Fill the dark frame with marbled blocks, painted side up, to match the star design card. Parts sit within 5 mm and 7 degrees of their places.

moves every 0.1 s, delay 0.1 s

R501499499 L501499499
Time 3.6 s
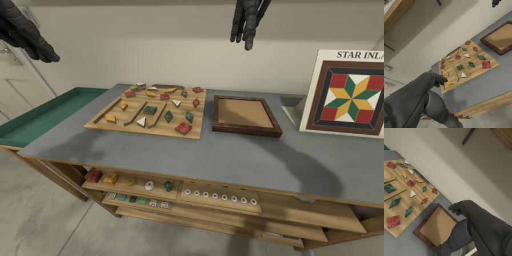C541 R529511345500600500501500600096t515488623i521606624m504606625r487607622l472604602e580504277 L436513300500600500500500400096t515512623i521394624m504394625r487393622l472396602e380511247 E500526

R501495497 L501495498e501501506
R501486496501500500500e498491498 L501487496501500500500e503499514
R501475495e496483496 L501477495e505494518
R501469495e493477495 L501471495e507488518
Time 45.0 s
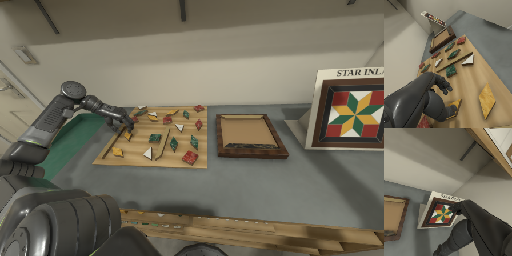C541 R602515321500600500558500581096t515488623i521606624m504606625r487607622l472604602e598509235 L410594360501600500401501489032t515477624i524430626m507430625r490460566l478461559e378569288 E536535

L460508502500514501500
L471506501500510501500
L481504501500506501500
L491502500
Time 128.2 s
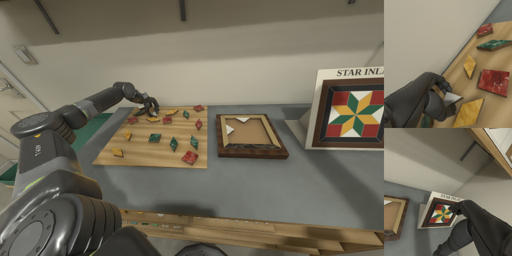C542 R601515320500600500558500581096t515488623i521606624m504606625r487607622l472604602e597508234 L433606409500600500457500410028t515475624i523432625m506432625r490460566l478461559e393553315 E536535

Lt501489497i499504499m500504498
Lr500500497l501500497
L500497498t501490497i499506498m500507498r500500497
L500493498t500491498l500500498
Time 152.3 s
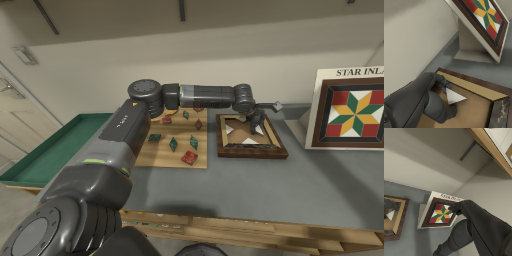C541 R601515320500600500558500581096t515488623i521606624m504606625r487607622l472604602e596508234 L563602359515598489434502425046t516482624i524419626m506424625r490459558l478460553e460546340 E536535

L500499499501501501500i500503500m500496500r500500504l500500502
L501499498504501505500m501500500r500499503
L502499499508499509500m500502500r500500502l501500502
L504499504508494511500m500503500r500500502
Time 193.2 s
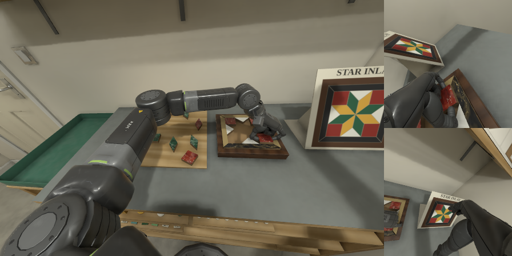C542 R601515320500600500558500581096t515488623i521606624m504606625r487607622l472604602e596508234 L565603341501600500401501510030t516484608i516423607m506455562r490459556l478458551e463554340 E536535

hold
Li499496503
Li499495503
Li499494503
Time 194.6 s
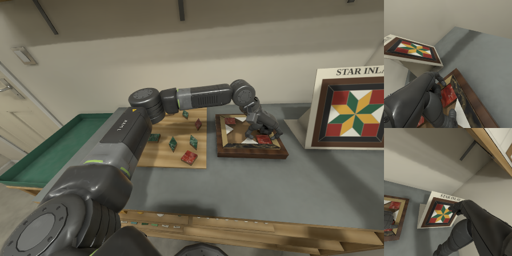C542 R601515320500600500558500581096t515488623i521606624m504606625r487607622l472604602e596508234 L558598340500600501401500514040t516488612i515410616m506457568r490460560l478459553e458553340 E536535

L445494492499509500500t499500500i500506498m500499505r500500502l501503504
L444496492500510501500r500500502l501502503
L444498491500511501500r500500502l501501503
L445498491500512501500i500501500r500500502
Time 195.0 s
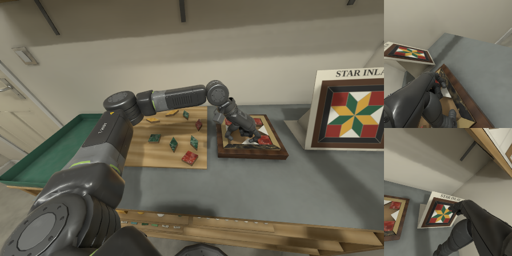C541 R601515321500600500558500581096t515488623i521606624m504606625r487607622l472604602e597508234 L537597337500600501403500526037t515489612i515417613m506457574r490460564l479462558e439553340 E536535

L445499490499513501500r500500502
L445502490499513501500
L445504490499513500500
L445506491499512500500l500500501
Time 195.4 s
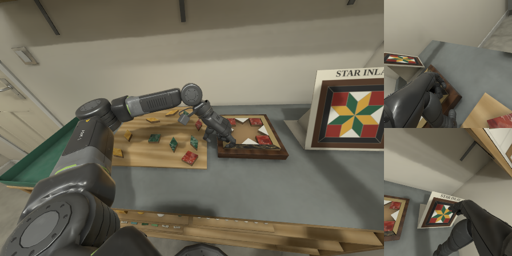C541 R601515321500600500558500581096t515488623i521606624m504606625r487607622l472604602e597508234 L514597334500600501409500542037t515489612i515418613m506456574r490460566l479461559e420555334 E536535

L449507492500510501500
L456509493500507501500
L467508494500505501500
L477506496
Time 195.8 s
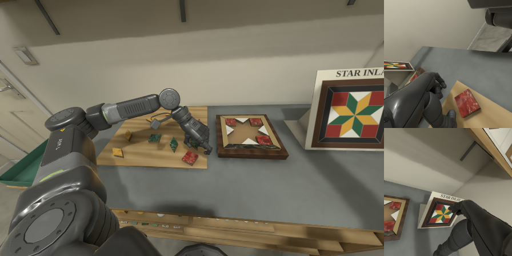C541 R601515321500600500558500581096t515488623i521606624m504606625r487607622l472604602e597508234 L495601331501600501415500553036t515489612i515418613m506456574r490460566l479461560e404557325 E536535

L487503498
L494501498
hold
hold
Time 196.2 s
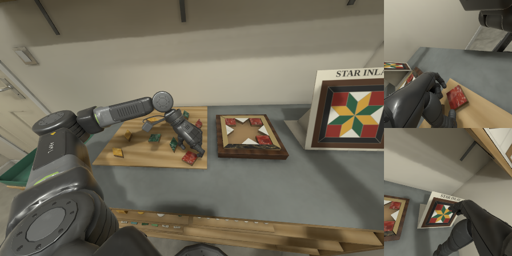C541 R601515321500600500558500581096t515488623i521606624m504606625r487607622l472604602e597508234 L490602330500600500416500555036t515489612i515418613m506456574r490460566l479461560e399556321 E536535

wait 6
L501499499
hold
hold
hold
L499502495
L497506493
L496511492
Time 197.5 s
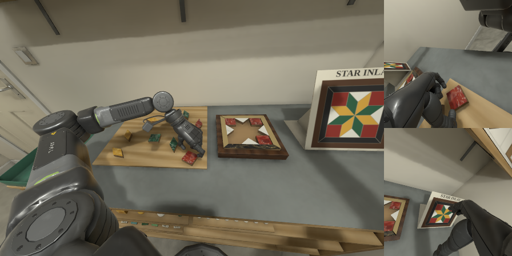C541 R601515321500600500558500581096t515488623i521606624m504606625r487607622l472604602e597508234 L490603330500600500416500555036t515489612i515418613m506456574r490460566l479461560e399556321 E536535

L497513494
L498513496
L500510498
hold
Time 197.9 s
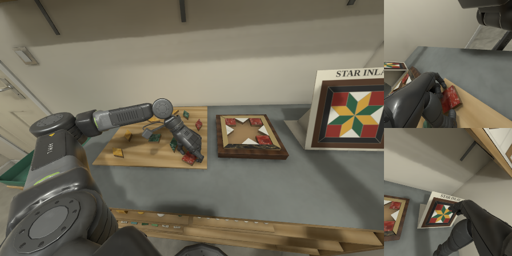C541 R601515321500600500558500581096t515488623i521606624m504606625r487607622l472604602e597508234 L489608328500600500416500555036t515489612i515418613m506456574r490460566l479461560e398557320 E536535

hold
hold
Lt501495494i501505494
hold
L500499499i501504496
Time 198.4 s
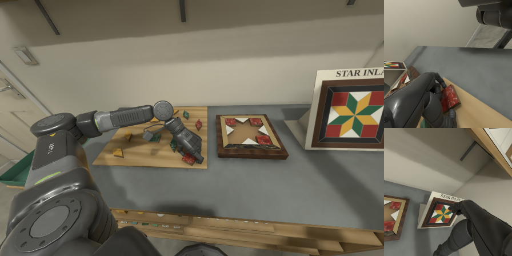C541 R601515321500600500558500581096t515488623i521606624m504606625r487607622l472604602e597508234 L489609328500600500416500555034t515487611i515420612m506456574r490460566l479461560e398557320 E536535

Lt501500500i499499500
Lt500496500i500504500m500500499r500500499l500499499
Lt500492499i501509498m500500497r500500497l501500497
Lt501489498i502512497l501500497
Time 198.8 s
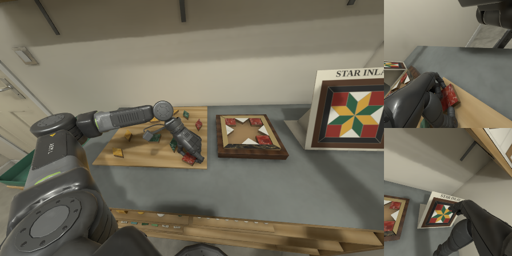C541 R601515321500600500558500581096t515488623i521606624m504606625r487607622l472604602e597508234 L489609328500600500416500555030t516484607i516422608m506456574r490460566l478461560e398557320 E536535

Lm500500497r500500497l501499497
L500495498t501487497i502512496m500500497r500500497l501499497
L500488499m500500497
L507483501500498500500m500500497r500500497l500500498
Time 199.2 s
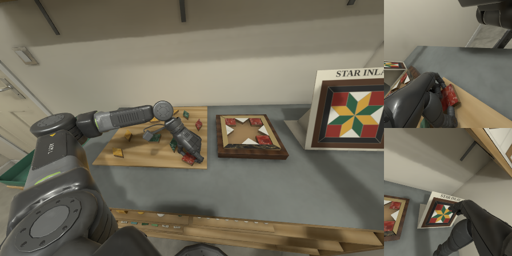C541 R601515321500600500558500581096t515488623i521606624m504606625r487607622l472604602e597508234 L489609328500600500416500555028t516483607i516424608m506456570r490460562l479460556e398557320 E536535

L518481505499495500500m500500497l500500498e512496511
L531482511500490500500m500500497r500499497l500500498e522496518
L542483516500486500500e529496522
L549484518500483500500m500499498r500499498l500499498
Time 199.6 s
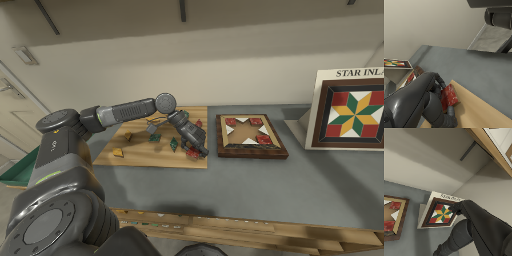C541 R601515321500600500558500581096t515488623i521606624m504606625r487607622l472604602e597508234 L495602330500600500413500549027t516482607i516424608m506456566r490460559l479460553e402556323 E536535

L551482519500483500500
L551485518501483500500
L552489518501484499500m500499499r500499499l500499499
L549496516501486499500e541495516
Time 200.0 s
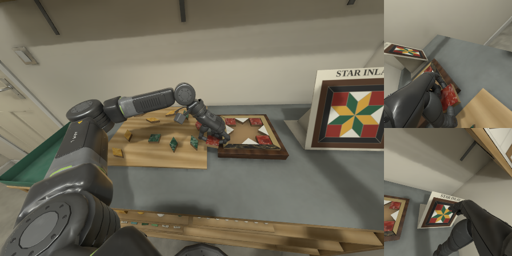C541 R601515321500600500558500581096t515488623i521606624m504606625r487607622l472604602e597508234 L515596338499600499404499527028t516482607i516424608m506455564r490459557l478459551e417555333 E536535

L543504513501489500500
L533508509501493500500
L522508505501496499500
L511505502
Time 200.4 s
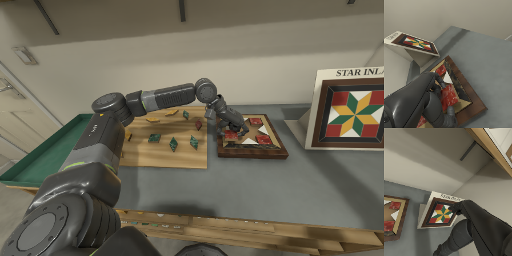C541 R601515321500600500558500581096t515488623i521606624m504606625r487607622l472604602e597508234 L532597344499600499401499512028t516482607i516424608m506454563r490458556l478458550e433553338 E536535

L504502500
L501500500
hold
hold
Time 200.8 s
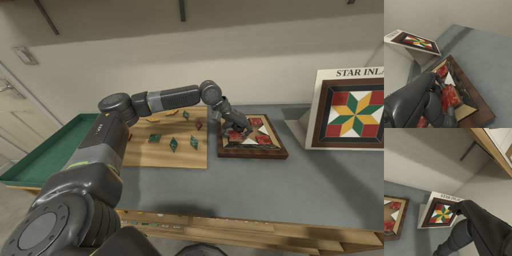C541 R601515321500600500558500581096t515488623i521606624m504606625r487607622l472604602e597508234 L536599345500600500401500510028t516482607i516424608m506454563r490458556l478458550e435554339 E536535

hold
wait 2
L500502498
L500506498500500501500
L500509499
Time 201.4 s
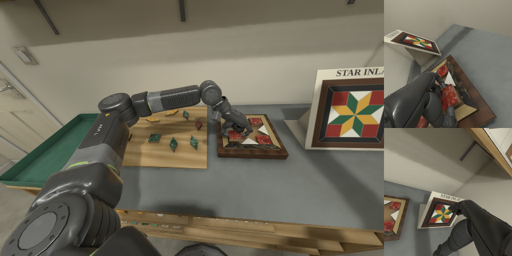C541 R601515321500600500558500581096t515488623i521606624m504606625r487607622l472604602e597508234 L536599345500600500401500510028t516482607i516424608m506454563r490458556l478458550e435554339 E536535

L500508499
L499505498
L498502497t500490498i501509497r499499500
Lt500497499i500503499r500499500
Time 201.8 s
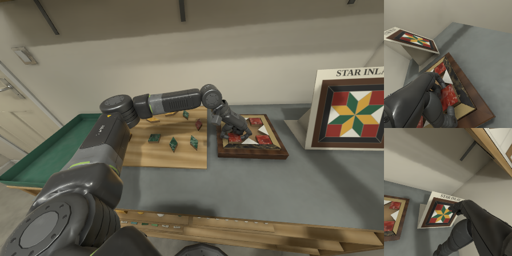C541 R601515321500600500558500581096t515488623i521606624m504606625r487607622l472604602e597508234 L535603345499600500401499510028t516482607i516424608m506454563r490458556l478458550e435556339 E536535

Lt500501500i500499500r500501500
Lr500501500
Lt500502501i500499500
Lt500503502i500499501
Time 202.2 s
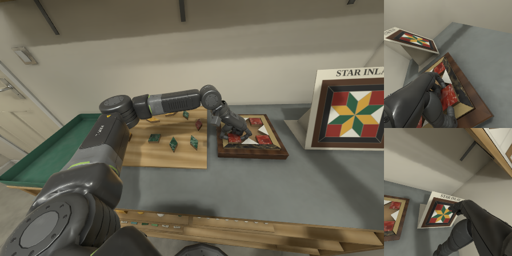C541 R601515321500600500558500581096t515488623i521606624m504606625r487607622l472604602e597508234 L535603345499600500401499510030t515483607i516422608m506454563r490458556l478458550e435556339 E536535

Lt500504503i500499502
Li500499501
Lt500504503
Lt500505502
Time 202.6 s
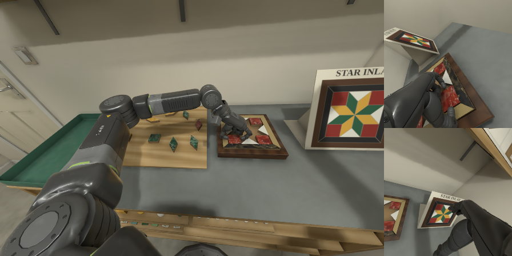C541 R601515321500600500558500581096t515488623i521606624m504606625r487607622l472604602e597508234 L535602345499600500401499510032t515484609i516420610m506454563r490458556l478458550e435556339 E536535

hold
Lt500506502
Lt499506502
L498502499t499507502
L497499499
L495493500
L487488500t502498498i500502499m500502511r500501510l501503509
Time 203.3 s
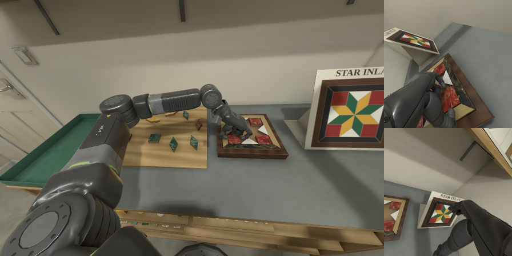C541 R601515321500600500558500581096t515488623i521606624m504606625r487607622l472604602e597508234 L535602345499600500401499510035t514487610i516420610m506454563r490458556l478458550e435556339 E536535

L474486501t501494498i500504499r500501509
L461489503500501499500t501489498i501508499m500501505r500500505l500501505e463496489
L451492505t500496497i500502499m500500503r500500502l500500502
L446497507500501500500t501496497i501503498m500500501
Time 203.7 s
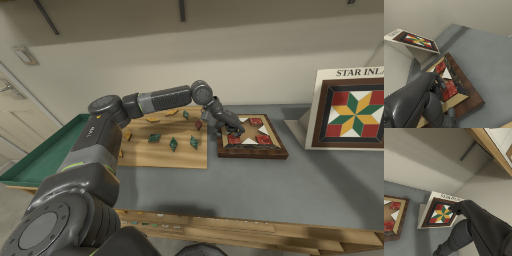C541 R601515321500600500558500581096t515488623i521606624m504606625r487607622l472604602e597508234 L526598346500600500401500510028t515483609i516424609m506457573r490459564l479461558e426554336 E536535

L445503509500501500500t501501498i500498499m500500502
L450507509r500500501
L457509508500501501500t500502500
L467508505
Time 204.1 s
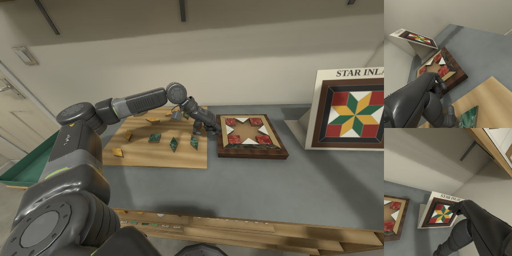C541 R601515321500600500558500581096t515488623i521606624m504606625r487607622l472604602e597508234 L504599349501600500401501511026t517481606i517425607m506457574r490460566l479461559e408555328 E536535

L477506503
L487504501
hold
hold
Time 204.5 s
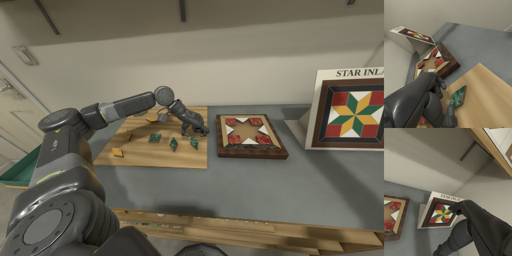C541 R601515321500600500558500581096t515488623i521606624m504606625r487607622l472604602e597508234 L494602351500600500401500512027t516482606i516424607m506457574r490460566l479461559e401556323 E536535

L500499499
hold
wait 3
L500502495
L500505492
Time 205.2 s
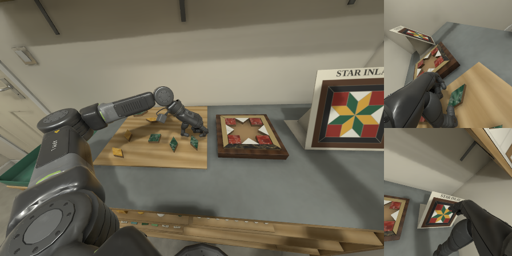C541 R601515321500600500558500581096t515488623i521606624m504606625r487607622l472604602e597508234 L493602352500600500401500512027t516482606i516424607m506457574r490460566l479461559e401556323 E536535

L499510491
L499513493
L499513495
L500509497
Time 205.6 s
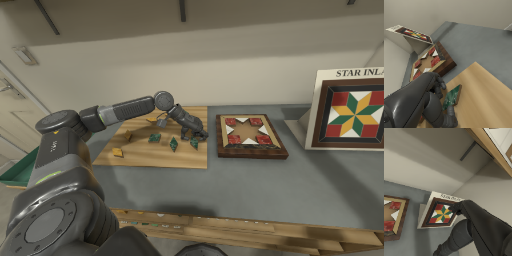C541 R601515321500600500558500581096t515488623i521606624m504606625r487607622l472604602e597508234 L493606349500600500401500512027t516482606i516424607m506457574r490460566l479461559e400557322 E536535

L500505499
L500501499
hold
Lt500498500i500502500
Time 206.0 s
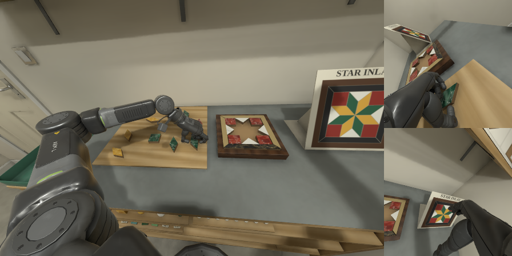C541 R601515321500600500558500581096t515488623i521606624m504606625r487607622l472604602e597508234 L493609348500600500401500512027t516482606i516424607m506457574r490460566l479461559e400557321 E536535

Lt500496500i500505500
Lt500496500
Lt501497500i501505500
Lt501498500i501505500
hold
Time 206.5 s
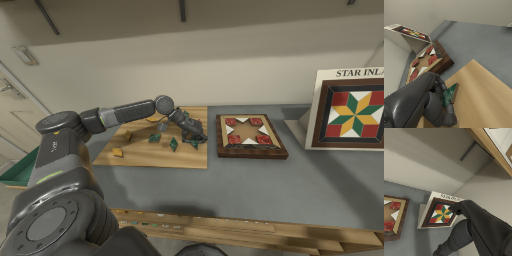C541 R601515321500600500558500581096t515488623i521606624m504606625r487607622l472604602e597508234 L493609348500600500401500512020t516478606i517429607m506457574r490460566l479461559e400557321 E536535

Lt499501500i500501500
Lt499496499i500504498m500500497r500500498l500499498
Lt500491497i501508496r500500497l501500497
Lt501491497i502509496m500500497r500500497l501500497
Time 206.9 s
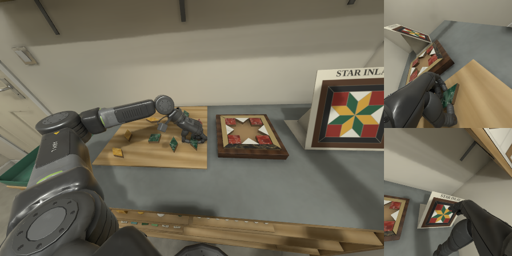C541 R601515321500600500558500581096t515488623i521606624m504606625r487607622l472604602e597508234 L493609349500600500401500512019t516478606i517432607m506457573r490460566l479461559e400557321 E536535

L501497499t501489497i502511496m500500497r500500497l501499497
L501491499m500500497r500500497l501500498
L502485499m500500497r500500497l500500498
L512479499m500500497r500500497l500500498
